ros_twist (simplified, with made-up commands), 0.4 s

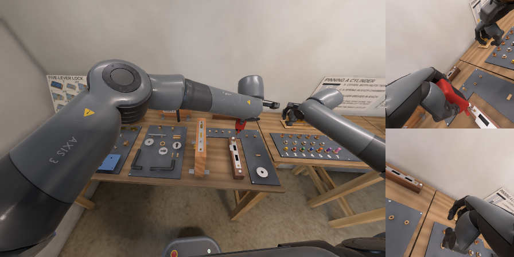R 588 -525 163, 0 0 -100, 92 -39 0, 8, tips 18 29 108, 25 63 109, 6 44 75, -13 40 66. L 572 -272 218, 0 0 -100, -91 42 1, 35, tips 19 -20 123, 26 -72 125, 6 -71 125, -14 -43 56. Base. Camera 131 -7 612, 70 -5 -71, -7 -100 0

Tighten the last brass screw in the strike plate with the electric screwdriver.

right_twist: {linear: {x: 0.000, y: 0.000, z: 0.000}, angular: {x: 0.00, y: 0.00, z: 0.00}}
right_gripper: {position: 0.008}
right_thumb: {thumb_x: 0.000, thumb_y: 0.000, thumb_z: 0.000}
right_index: {index_x: 0.000, index_y: 0.000, index_z: 0.000}
right_middle: {middle_x: 0.000, middle_y: 0.000, middle_z: 0.000}
right_ring: {ring_x: 0.000, ring_y: 0.000, ring_z: 0.000}
left_twist: {linear: {x: -0.001, y: 0.001, z: -0.014}, angular: {x: 0.00, y: 0.00, z: -0.02}}
left_gripper: {position: 0.020}
left_thumb: {thumb_x: -0.004, thumb_y: 0.000, thumb_z: 0.000}
left_index: {index_x: 0.000, index_y: 0.000, index_z: 0.000}
left_middle: {middle_x: 0.000, middle_y: 0.000, middle_z: 0.000}
left_ring: {ring_x: 0.000, ring_y: 0.000, ring_z: 0.000}
cmd_vel: {linear: {x: 0.000, y: 0.000}, angular: {z: 0.000}}
